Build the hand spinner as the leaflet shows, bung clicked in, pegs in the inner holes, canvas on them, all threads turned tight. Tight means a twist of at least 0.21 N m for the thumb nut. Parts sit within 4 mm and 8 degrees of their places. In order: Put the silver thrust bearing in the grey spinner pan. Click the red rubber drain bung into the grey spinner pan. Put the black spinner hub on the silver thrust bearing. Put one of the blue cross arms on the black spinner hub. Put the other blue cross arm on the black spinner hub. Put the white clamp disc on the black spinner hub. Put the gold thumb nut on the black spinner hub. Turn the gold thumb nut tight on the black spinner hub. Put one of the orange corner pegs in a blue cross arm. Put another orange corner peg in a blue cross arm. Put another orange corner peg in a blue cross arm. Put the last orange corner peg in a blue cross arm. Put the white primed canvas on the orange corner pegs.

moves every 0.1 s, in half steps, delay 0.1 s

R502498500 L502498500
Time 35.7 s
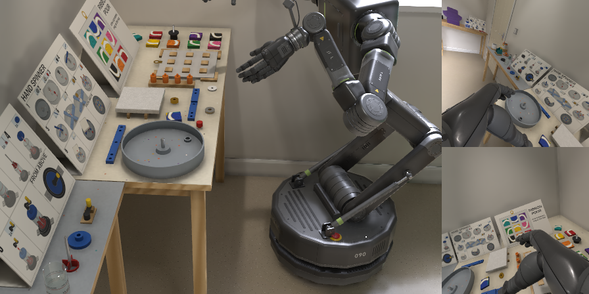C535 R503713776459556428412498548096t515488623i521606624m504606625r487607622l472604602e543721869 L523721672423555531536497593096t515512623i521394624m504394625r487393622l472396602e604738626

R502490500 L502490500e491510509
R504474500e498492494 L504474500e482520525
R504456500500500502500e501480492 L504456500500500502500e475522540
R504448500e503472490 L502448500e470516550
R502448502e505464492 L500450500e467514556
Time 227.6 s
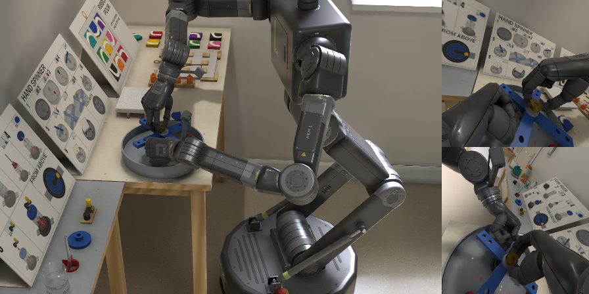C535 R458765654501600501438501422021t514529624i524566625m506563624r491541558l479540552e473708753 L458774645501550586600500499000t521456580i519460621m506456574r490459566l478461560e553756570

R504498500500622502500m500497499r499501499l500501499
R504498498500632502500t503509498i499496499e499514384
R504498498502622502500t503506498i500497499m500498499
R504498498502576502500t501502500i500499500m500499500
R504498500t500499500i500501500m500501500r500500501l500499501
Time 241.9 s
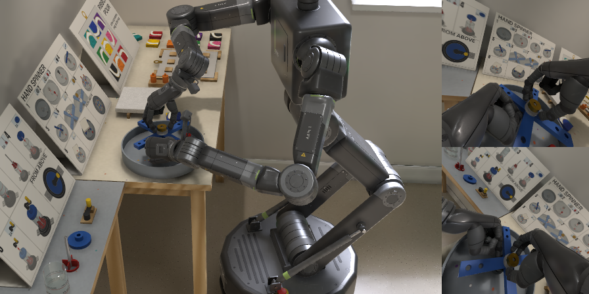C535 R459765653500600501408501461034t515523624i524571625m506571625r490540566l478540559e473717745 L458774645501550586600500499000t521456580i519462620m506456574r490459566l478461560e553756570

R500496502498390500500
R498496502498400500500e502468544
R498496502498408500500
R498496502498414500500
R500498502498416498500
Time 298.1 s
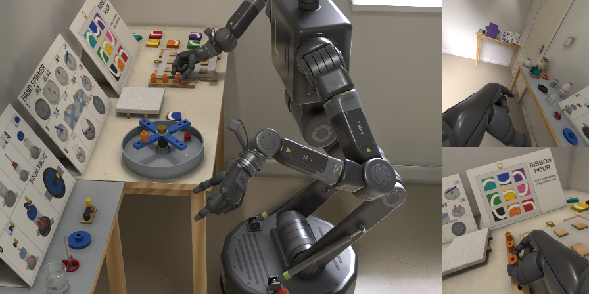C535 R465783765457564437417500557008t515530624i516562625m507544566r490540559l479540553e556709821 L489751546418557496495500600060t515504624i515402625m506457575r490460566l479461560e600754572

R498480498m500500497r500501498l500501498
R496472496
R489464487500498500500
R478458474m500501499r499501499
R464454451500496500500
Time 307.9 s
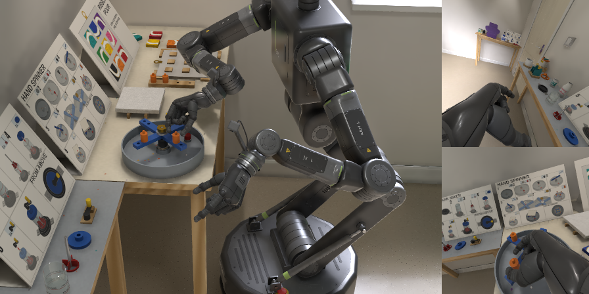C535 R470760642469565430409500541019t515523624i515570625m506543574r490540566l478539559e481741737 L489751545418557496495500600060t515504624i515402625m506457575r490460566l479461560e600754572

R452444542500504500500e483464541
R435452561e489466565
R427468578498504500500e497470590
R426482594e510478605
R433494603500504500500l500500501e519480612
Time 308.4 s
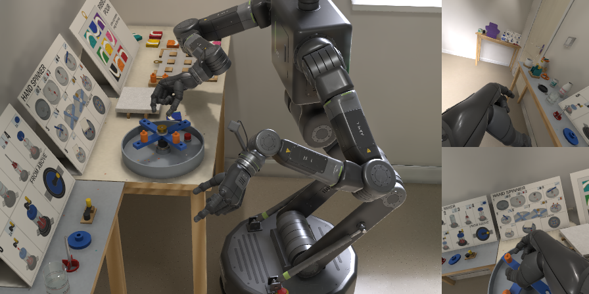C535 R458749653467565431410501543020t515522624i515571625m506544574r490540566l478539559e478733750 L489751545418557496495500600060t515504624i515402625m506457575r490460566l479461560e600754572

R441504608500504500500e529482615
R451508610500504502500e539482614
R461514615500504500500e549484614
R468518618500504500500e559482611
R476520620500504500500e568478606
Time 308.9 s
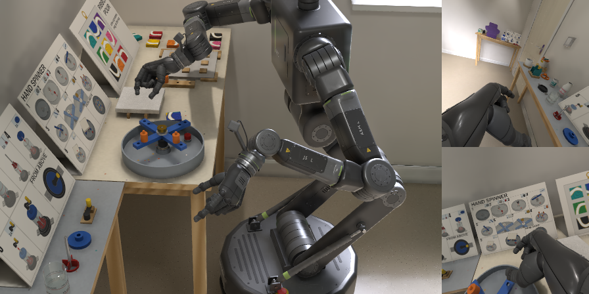C535 R443750682465564432412500547020t515522624i515571625m506544574r490540566l478539560e489728783 L489752545418557496495500600060t515504624i515402625m506457575r490460566l479461560e600754572

R486522621500504500500e578474603
R494522622500504500500e585470595
R500524620500504500500e589466587
R506526619500504500500e594462580
R514526620500504500500e598454572
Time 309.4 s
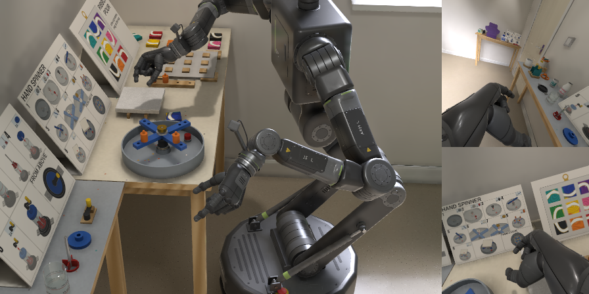C535 R441756712462564433413500550020t515522624i515571625m506544574r490540566l478539560e510720807 L489751546418557496495500600060t515504624i515402625m506457575r490460566l479461560e600754572

R521524618500504500500
R527528617500504500500
R531528613500504500500
R535528613500504500500
R539530612500504500500
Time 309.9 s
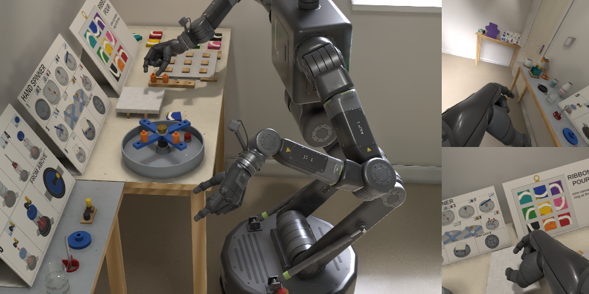C535 R447762741460564435415500552020t515522624i515571625m506544574r490540566l478539560e534706819 L489751546418557496495500600060t515504624i515402625m506457575r490460566l479461560e600754572

R543532608500504500500
R542532600500504498500
R538530579500504498500e554472504
R529526559e550496504
R523524544500502500500e550518504
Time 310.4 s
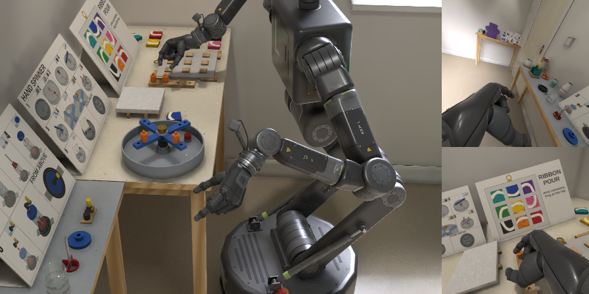C535 R457770764458564436417500555020t515522624i515571625m506544574r490540566l478539560e549696821 L489751546418557496495500600060t515504624i515402625m506457575r490460566l479461560e600754572

R517528534e540524503
R511528519e526528502
R504522506e512522501
R500510500
hold
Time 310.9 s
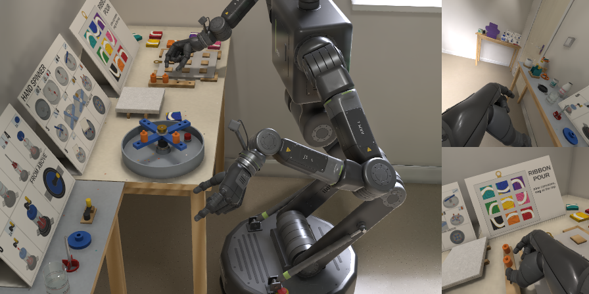C535 R460776770457564436417500556020t515522624i515571625m506544574r490540566l478539560e555702821 L489751546418557496495500600060t515504624i515402625m506457575r490460566l479461560e600754572

hold
hold
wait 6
R496500498
R496500496
hold
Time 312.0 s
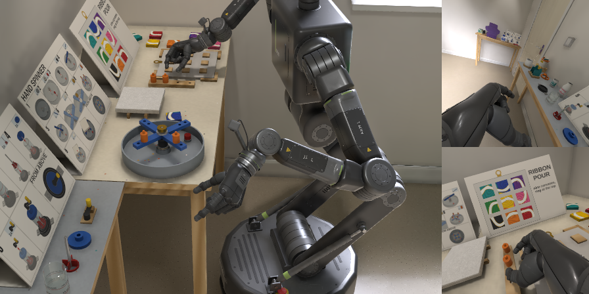C535 R460776770457564436417500556020t515522624i515571625m506544574r490540566l478539560e554702821 L489751546418557496495500600060t515504624i515402625m506457575r490460566l479461560e600754572

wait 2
R494502500
R488506499
R480514496
R475522490500502500500
R475526484
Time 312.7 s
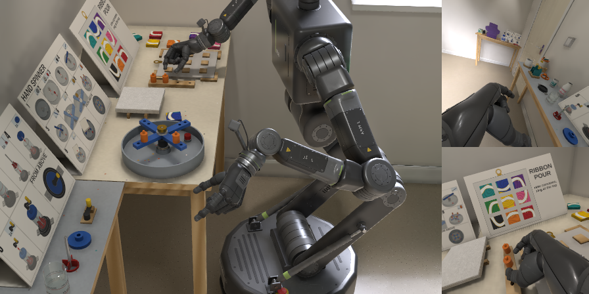C535 R458778770458564436417500556020t515522624i515571625m506544574r490540566l478539560e550704821 L489751546418557496495500600060t515504624i515402625m506457575r490460566l479461560e600754572

R478526480
R483518483
R489510489
R496504494
hold
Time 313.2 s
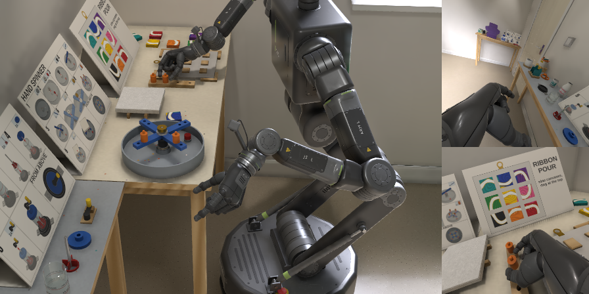C535 R454783766457564437417500556020t515522624i515571625m506544574r490540566l478539560e544708821 L489751546418557496495500600060t515504624i515402625m506457575r490460566l479461560e600754572

hold
Rt500503500i500497500
Rt500508500i500492500
Rt500504500i500495500
Rt500505499i500494499m500500499r500500499l501500499
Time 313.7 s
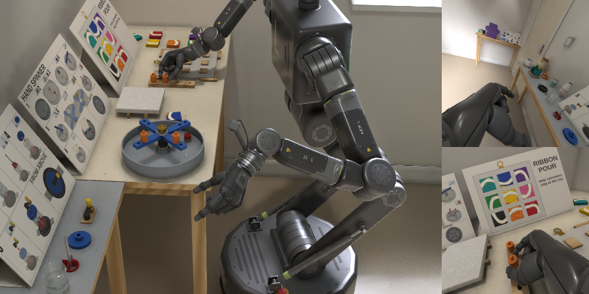C535 R454783766457564437417500556012t515528624i515566626m506544574r490540566l478539560e544708821 L489751546418557496495500600060t515504624i515402625m506457575r490460566l479461560e600754572

Rt500501500i500498500m500500501r500500501l501500500
Rt499503500i500496500m500500501r500500501
Rt500501500i500498500
Rt500506498i501493498m500500498r500500498l500500498
Rt501512497i502488496m500500497r500500497
Rt501512497i502488496m500500497r500500497l500500497
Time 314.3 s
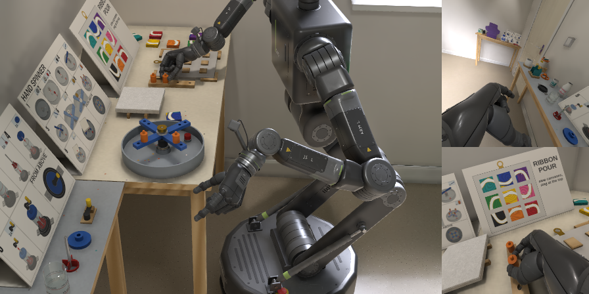C535 R454783766457564437417500556009t515530624i515562625m506543574r490540565l479539559e544708821 L489751546418557496495500600060t515504624i515402625m506457575r490460566l479461560e600754572

Rt501514496i502487496m500500497r500500497
Rm500500497r500500497l501500498
Rm500500497r500500497l501501498
Rm500500497r500500497l501501498
Rm500500497l500500498
Rm500500497r500501497l500500498
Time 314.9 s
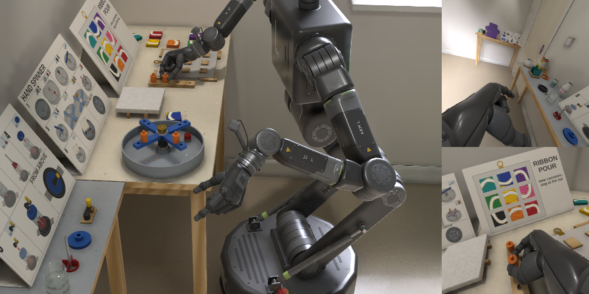C535 R454783766457564437417500556008t515531624i516562625m507544568r490540560l479540554e544708821 L489751546418557496495500600060t515504624i515402625m506457575r490460566l479461560e600754572

hold
R498498500m500500497l500501498
R498492500
R498486498t502513497m500501498r499501499
R496478496
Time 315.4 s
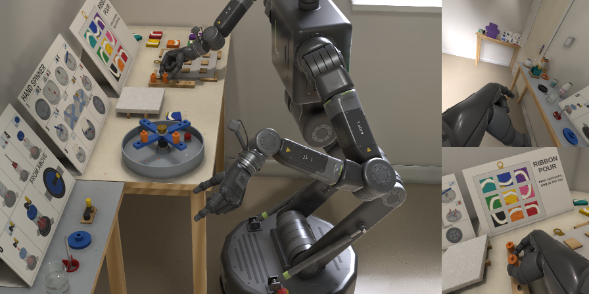C535 R454782766457564437417500556008t515531624i516562625m507544563r490541557l479541552e545708821 L489751546418557496495500600060t515504624i515402625m506457575r490460566l479461560e600754572

R495472490
R488466471e488490501
R482464448e462486499
R474464422
R470468401
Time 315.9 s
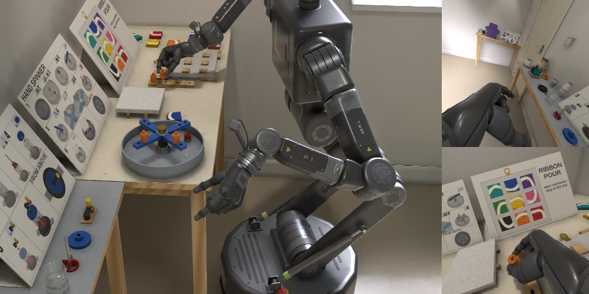C535 R451774757457564437418500557008t516531624i516562625m507545563r490542556l479541551e540705820 L489751546418557496495500600060t515504624i515402625m506457575r490460566l479461560e600754572

R471470387e400506476 Le500502500
R473474381
R480478380
R480474378
R486478378e391522435
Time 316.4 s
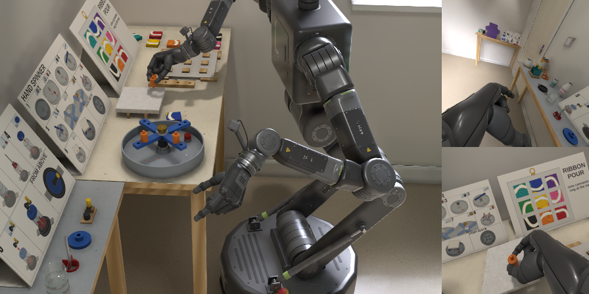C535 R445768731457564437417500556008t516531624i516562625m507545563r490542556l479541551e519707814 L489751546418557496495500600060t515504624i515402625m506457575r490460566l479461560e600754572

R488480377e398534426
R492480379e408542420
R496480377e417554411
R502482380e429566406
R506484382
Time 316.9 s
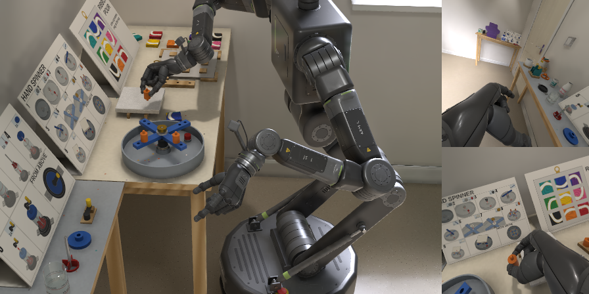C535 R444763698457565437417500556008t516531624i516562625m507545563r490542556l479541551e491719790 L489751545418557496495500600060t515504624i515402625m506457575r490460566l479461560e600754572

R509486392e448554401
R512486405e459544408
R512492429e474532428
R510496449e480516444
R506500472
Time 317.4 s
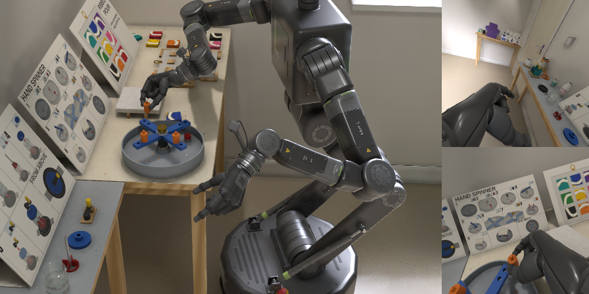C535 R446760677457565437418500557008t516531624i516562625m507545563r490542556l479541551e483728772 L489751545418557496495500600060t515504624i515402625m506457575r490460566l479461560e600754572

R503502490
hold
R500500502
hold
hold
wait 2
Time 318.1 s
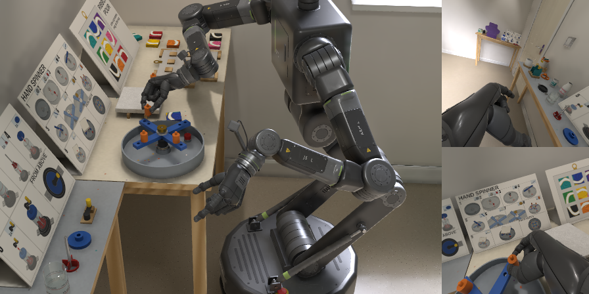C535 R447761675457564437417500556008t516531624i516562625m507545563r490542556l479541551e482729768 L489751545418557496495500600060t515504624i515402625m506457575r490460566l479461560e600754572

hold
hold
hold
R500498504
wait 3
R500498500
R500500494
R501500484
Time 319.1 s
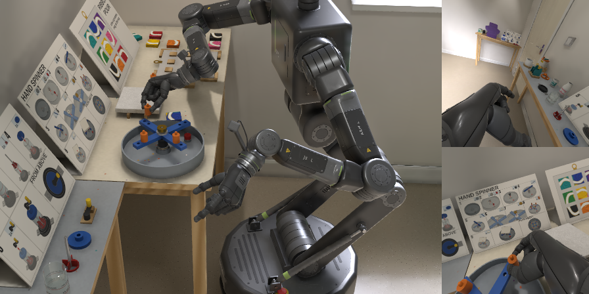C535 R447761675457564437417500556008t516531624i516562625m507545563r490542556l479541551e482729768 L489751545418557496495500600060t515504624i515402625m506457575r490460566l479461560e600754572

R502500474
R502500470
R502502470
R502504480e502522478
R503504490e507526489
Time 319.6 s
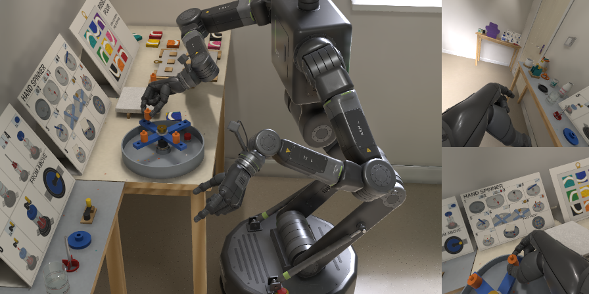C535 R448761667457564437417500556008t516531624i516562625m507545563r490542556l479541551e480732761 L489752545418557496495500600060t515504624i515402625m506457575r490460566l479461560e600754572

hold
R500500502
hold
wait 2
R500500500
R500500498
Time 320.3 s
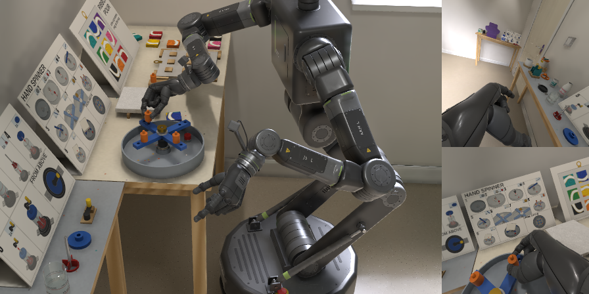C535 R448762667457564437417500556008t516531624i516562625m507545563r490542556l479541551e481734760 L489751545418557496495500600060t515504624i515402625m506457575r490460566l479461560e600754572

R500502498500500502500
R498504500
R500508502
R500508502
R500510502
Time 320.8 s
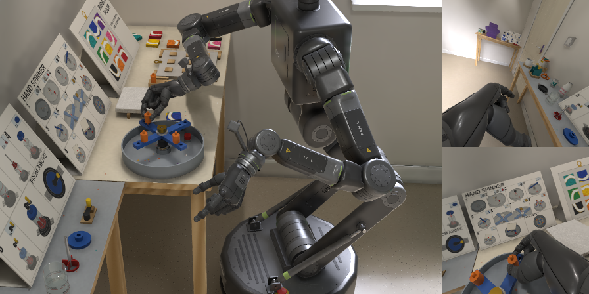C535 R448763667456564437417499556008t516531624i516562625m507545563r490542556l479541551e481736760 L489751545418557496495500600060t515504624i515402625m506457575r490460566l479461560e600754572

R500510502
R500508502
hold
hold
hold
Rt501507498i501494498
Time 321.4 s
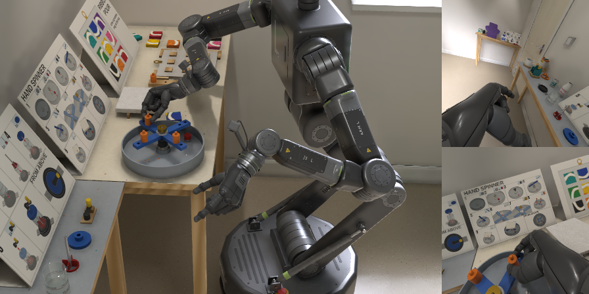C535 R448765667456564437417499556008t516531624i516562625m507545563r490542556l479541551e482736760 L489751545418557496495500600060t515504624i515402625m506457575r490460566l479461560e600754572

Rt499500500i500499500
Rt500499500i500501500
Rt500498500i500501500
Rt500498500i500502500
Rt500498500i500503500
Rt500496500i500504500m500499504r500498502l500499502
Ri500504500m500498507r500499506l500498505
